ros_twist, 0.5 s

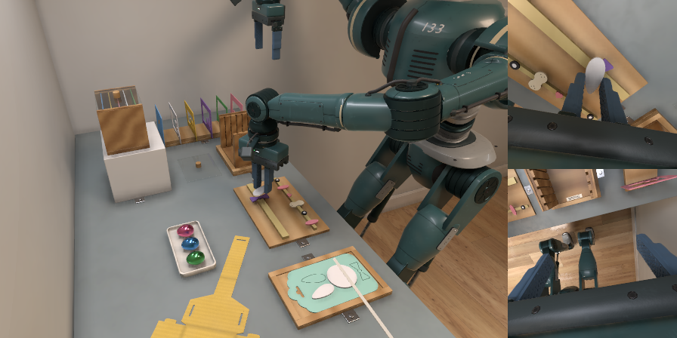R 389 -245 304, 0 0 -100, 0 -100 0, 110. L 517 35 58, 1 0 -100, 52 -85 1, 21. Base. Camera 803 723 575, -30 -79 -53, -93 36 -1

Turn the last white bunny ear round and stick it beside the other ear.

right_twist: {linear: {x: 0.000, y: 0.000, z: 0.000}, angular: {x: 0.00, y: 0.00, z: 0.00}}
right_gripper: {position: 0.110}
left_twist: {linear: {x: 0.007, y: 0.152, z: 0.001}, angular: {x: 0.00, y: -0.01, z: 1.36}}
left_gripper: {position: 0.017}
cmd_vel: {linear: {x: 0.000, y: 0.000}, angular: {z: 0.000}}
